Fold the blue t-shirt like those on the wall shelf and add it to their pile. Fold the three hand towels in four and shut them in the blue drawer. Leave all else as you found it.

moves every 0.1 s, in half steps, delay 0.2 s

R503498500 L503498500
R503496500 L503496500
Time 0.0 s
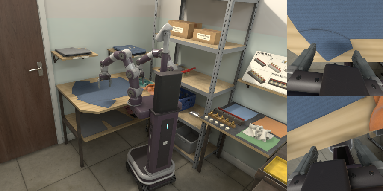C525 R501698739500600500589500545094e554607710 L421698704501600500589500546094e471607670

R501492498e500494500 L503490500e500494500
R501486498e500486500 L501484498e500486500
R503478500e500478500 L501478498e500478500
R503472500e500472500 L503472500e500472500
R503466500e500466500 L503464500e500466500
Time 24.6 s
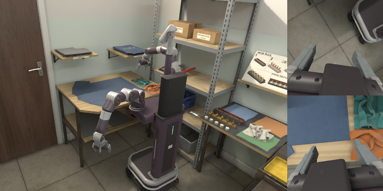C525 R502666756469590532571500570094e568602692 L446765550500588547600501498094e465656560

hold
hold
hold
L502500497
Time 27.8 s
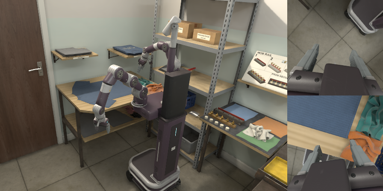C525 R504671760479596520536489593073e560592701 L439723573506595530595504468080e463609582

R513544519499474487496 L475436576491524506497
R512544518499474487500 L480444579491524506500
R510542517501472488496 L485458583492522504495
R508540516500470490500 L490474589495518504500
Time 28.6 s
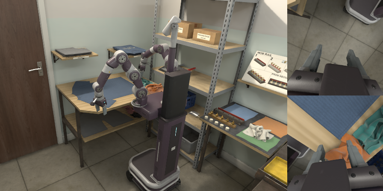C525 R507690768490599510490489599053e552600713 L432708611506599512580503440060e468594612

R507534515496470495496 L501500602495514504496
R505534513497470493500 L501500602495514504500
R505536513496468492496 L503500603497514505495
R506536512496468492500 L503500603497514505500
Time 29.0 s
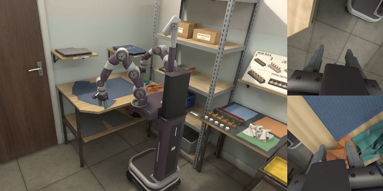C525 R508697771492600506470492595049e548605720 L432708629505600507574501433056e469593623

R508536513497470493497 L503500603497514505496
R508536513497470493500 L502502600497514505500
R506540512496472495500 L501508599497512505500
R505548511498478496500 L498522592498510503500
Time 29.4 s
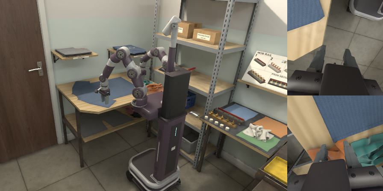C525 R509705774497600502449497586042e545611725 L432708650502600502566500425047e470594635

R504556508500484497500 L498538585499506502500
R503564502500492497500 L497556576499504502500
R503568500500496500500 L498566568
R500558500 L500558552
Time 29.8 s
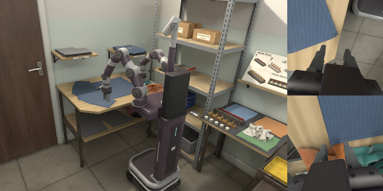C525 R509717776500600500438500579042e542618730 L431716668500600499562499422047e465601647

R501542498 L499542536
R502520497 L500522517
hold
hold
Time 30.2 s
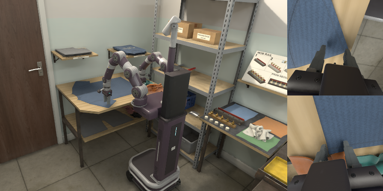C525 R509726776500600500438500578042e540624733 L430726676500600499562499422047e460608655

L500498500
hold
hold
R500496497 L501498498
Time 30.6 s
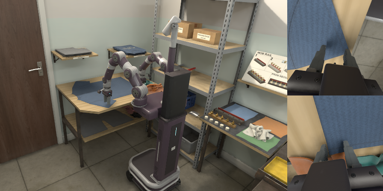C525 R509726776500600500438500578042e540623733 L430726676500600499562500422047e460608655

L500498497
hold
hold
hold
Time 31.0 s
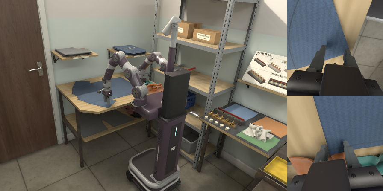C525 R509726775500600500438500578042e540623733 L430726676500600500562500422047e460608655

R493516500501500498500 L504516498
R487532501 L505532496503500500500
R490532500 L501530498
R497518500 L501518498
R503512500500500500497 L502512497
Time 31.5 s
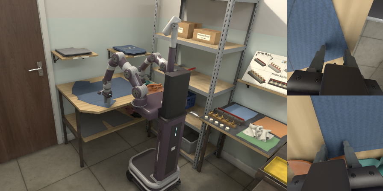C525 R507730776501600500438500578042e538627734 L430730676500600500562500422047e457611656

R504514498 L504512498
L502508501500500500497
hold
hold
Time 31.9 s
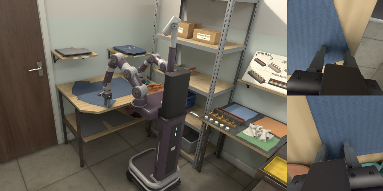C525 R507732776500600501438499578042e537628734 L430732676500600501562501422047e456613657

R504514498
hold
hold
hold
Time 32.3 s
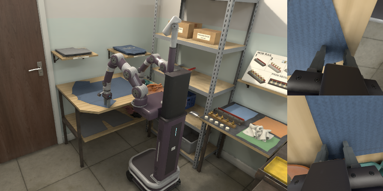C525 R507732776500600501438499578040e537628734 L431733676501600500562500422044e456613657

R505514496498500499492 L500506500500500500490
L500506500500500500490
R505514496 L500506500500500503503
hold
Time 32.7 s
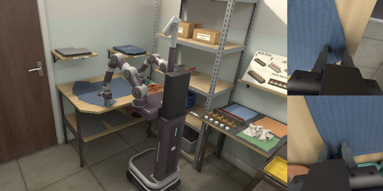C525 R507732776499600501438499578032e538628734 L430733676501600500562500422034e456613657

R505514496497500498493 L503506500500500500490
L503508500500500500490
L500506500
hold
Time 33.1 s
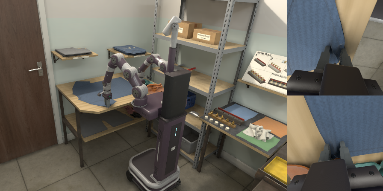C525 R507732776500600501438499578026e538628734 L431733676500600500562500422028e457613657

R505514496498500499493 L500506500500500500493
hold
hold
hold
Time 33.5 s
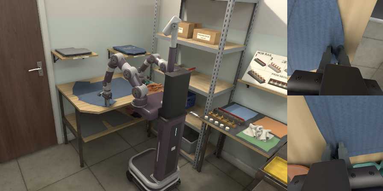C525 R507732776499600501438498578019e538628734 L431733676501600500562500422021e456613657

R506514495497500498492 L500506500502500501491
hold
hold
hold
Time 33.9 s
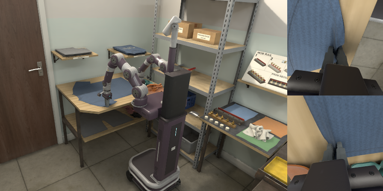C525 R507732776499600501438499578012e538628734 L430733676500600501562500422013e456613657

R506514495497502498495 L502506501499500502495
hold
L500506500500500500500
hold
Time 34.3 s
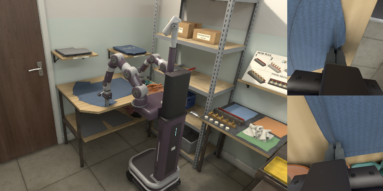C525 R507732776499600501438499579006e538628734 L430733676500600500562500421006e457613657

L502506501500500500495
hold
hold
hold
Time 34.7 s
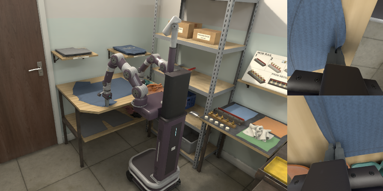C525 R507732776500600501438499579006e538628734 L430733676500600500562500421003e457613657

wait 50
R506502492 L502498497
R508490486 L504490491
R509478477498498499500 L508480479
R514468466 L513474468
R523470455 L520478455
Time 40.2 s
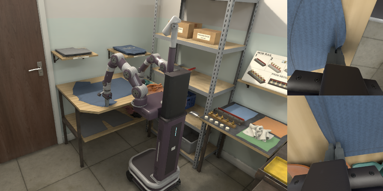C525 R507731775500600500438500579006e538625733 L431732675500600500562500421003e458611655

R526480447 L524486449
R523490455 L520492455
R517494466 L516496467
R510498483 L510498483
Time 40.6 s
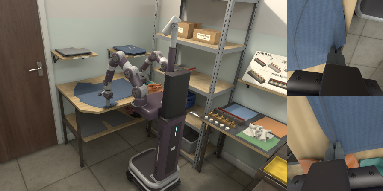C525 R511726765500600500438500578005e541617727 L435727666500600501562501421003e460606649

L505498493
R503500500498500499500 L501498498498500499500
hold
hold
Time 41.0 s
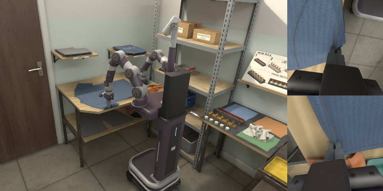C525 R513725762500600500438501578005e542616726 L436727663500600500562500422003e460605648

hold
hold
L503500500
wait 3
R510498485 L512496487
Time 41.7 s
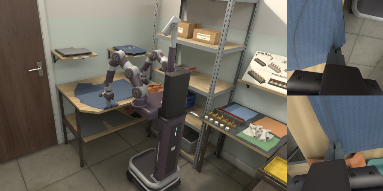C525 R513725762501600499438501578005e542616726 L436727663500600500562500422003e460605649

R521498474 L523496472
R533498460 L533494457
R540498450 L539492449
R541498446500502500500 L541492446
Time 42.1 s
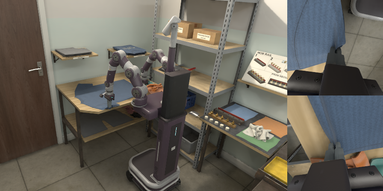C525 R517725758501600499438501578005e544614724 L440727658500600500562500422003e462603646

R541498446 L542492444
R543498447500500500500 L541492446
R543498447e511488488 L543492447e526488467
R544498445500500500500e503486495 L544494445e534492463
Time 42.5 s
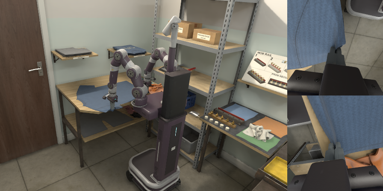C525 R525725747500600500438500579005e548608718 L449725647500600501562500422003e465600639

R542498449e501484498 L541494446499498502500e537494462
R535498458 L533494457e531494470
R524498470e505494493 L524494470498500499500e524496480
R513500485 L512496484
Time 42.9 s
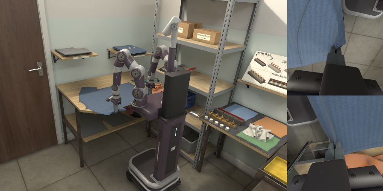C525 R533725736500600500438500579005e550603716 L457724637499600501563501422003e472598632

L503498495
R501500498
hold
L501498498
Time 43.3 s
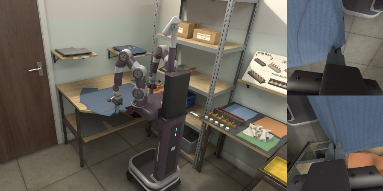C525 R535725735500600500438500579005e550603715 L458724635500600500562500422003e474598631

hold
hold
R500494503 L497484505
R497488505 L492466511e537484492
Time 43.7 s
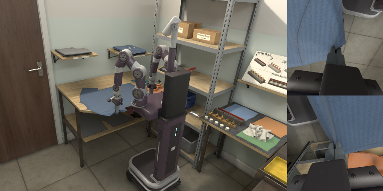C525 R535725734500600500438500578005e550603715 L458724635500600500562500422003e474598631

R493482510 L486450520e553476491
R491478513 L481440526
R490480515 L477438533500502500500
R490484515 L472442536
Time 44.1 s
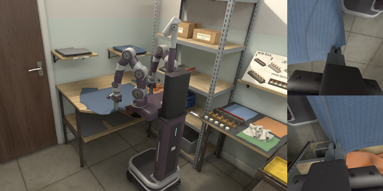C525 R533722736500600500438500578005e551601714 L455714639500600500562500422003e484593629

R488486516 L469448540
R488488516 L466450544
R490492515 L465456549
R488492516 L463460552
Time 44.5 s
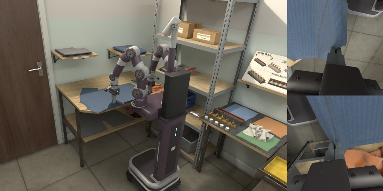C525 R531719740500600500438500578005e552601713 L448703647499600499562500421003e488591629

R488494516 L460468553
R488494516 L458474556
R490496515 L458480556
R488498516 L458484556
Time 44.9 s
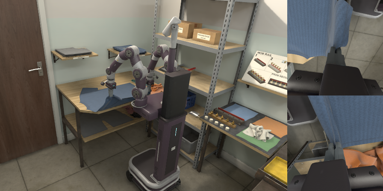C525 R528718743500600500438500578005e551601715 L440696658500600499562499422003e485591633

R490500515 L458490556
R490502515 L457496557
R488504513502500501500 L458502556
R488504513 L458508556
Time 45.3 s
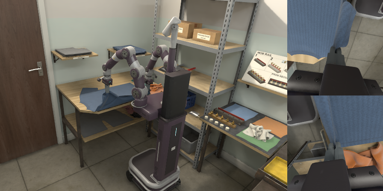C525 R525718747500600500438501579005e549603716 L430694670500600499562499422003e477595640

R491506513 L458512556
R491506513 L458518556
R491508513 L459526554
R491510513 L460532553
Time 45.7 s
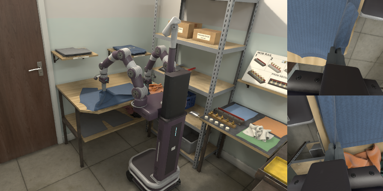C525 R523719750500600500438500578005e548605718 L421697682500600499562499421003e468601648

R491512513 L462538549
R493512510 L465542546
R493512510 L468548541
R494516508 L470552538
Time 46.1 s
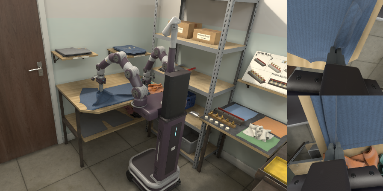C525 R520722753500600500438500579005e546608721 L412705693500600499562499421003e460611657

R494516508 L473558535
R495518507 L476562530
R498518506 L481566523
R498518506 L486566517
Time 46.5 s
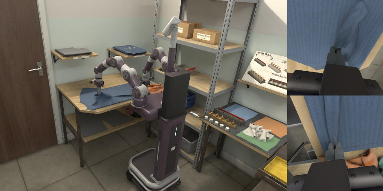C525 R519726754500600500438500579005e543611724 L407717700500600499562499421003e453623664

R499514502 L490554510
R500510500 L494538505
L499520502
L501504498502500501500
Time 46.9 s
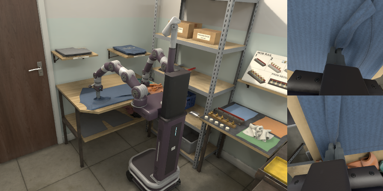C525 R518729755500600500438500578005e542613725 L404729703500600499562500421003e449632667

hold
L501498498
hold
hold
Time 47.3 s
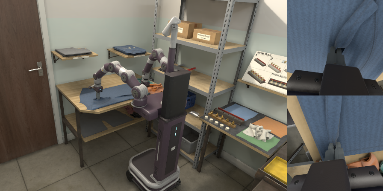C525 R518729755500600500438500579005e542613725 L404730703500600500562500421003e449632667

hold
R499500504500500500509 L500498503500500500510
R495500507500500500522 L498500506500500500522
R494500508 L497502508
R494500508500500500512 L494500508500500500512
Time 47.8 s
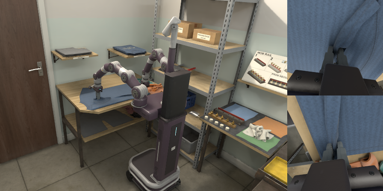C525 R518730756500600500438500579027e542614726 L404730704500600500562500421025e449633668

R492500511 L492498511
R490500515500500500511 L490500515500500500513
R487500518 L488502516
R487500518 L488502516
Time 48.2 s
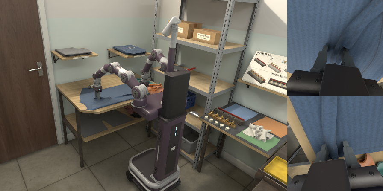C525 R516730759500600500438500579050e541616727 L402730706500600500562500421050e448637669

R493500510 L493500510
hold
hold
hold
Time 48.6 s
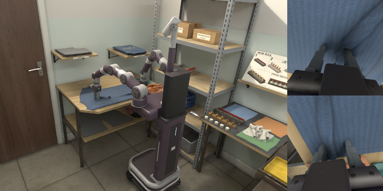C525 R514730761500600500438500579051e540617728 L400731709500600499562500421050e447640670

hold
hold
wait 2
L503498500
hold
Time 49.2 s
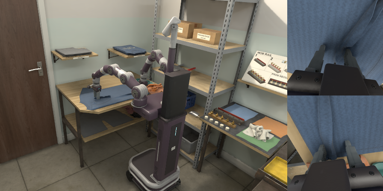C525 R514730761500600500438500579050e540617728 L400731709500600500562500421050e447640670

hold
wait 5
R498498503 L498496503505500503500
R493498510 L493494510508498506500
R488496516 L488492516513498509500
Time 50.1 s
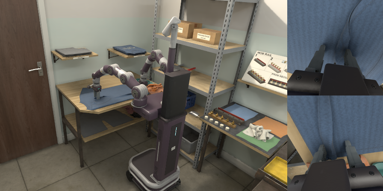C525 R514730761500600500438500579050e540617728 L400731709500600500562500421050e447639670

R485494521 L486490520516500512500
R483494524 L483488524518500513500
R480494528 L480486528520500514500
R474494533 L474486533523500516500
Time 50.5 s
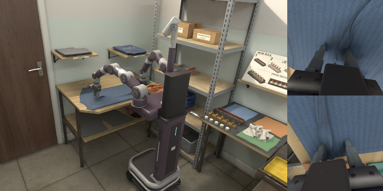C525 R511729765500600500438500579050e539619730 L397730713493599509562512422050e448637669

R472490536 L473484535522500518500
R472480536e493518510 L473474535520500517500e500486500
R476466534e494508508 L476458530516500512500e499490502
R478444531e497504505 L482436522510500507500e503478495
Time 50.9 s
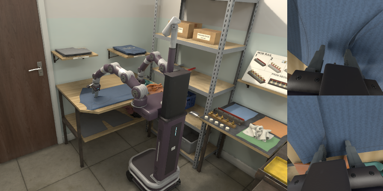C525 R505728772501600500438501579050e537624732 L391727720481595524560530426050e448635668

R480428525e503490495 L487420515505500503500e507476493
R484430518e503486495 L491426509
R492450511e500488500 L494446505e501498498
R495474507e498498503 L498472503e500498500
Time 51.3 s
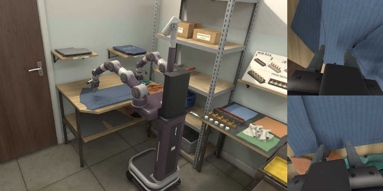C525 R500716778500600500438500579050e537621732 L387714724477593530558538428050e450630667

Re499502502
hold
hold
hold
